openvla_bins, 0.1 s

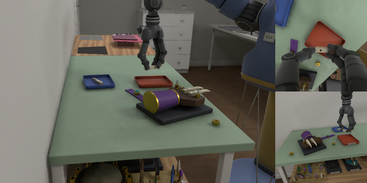R 63 -121 1231, 0 93 36, 74 -24 63, 34, tips 0 -29 176, 15 29 178, -15 26 178. Camera 1225, 3 -94 -34

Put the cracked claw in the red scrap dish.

127 134 130 128 128 128 32 128 128 128 128 128 128 128 128 128
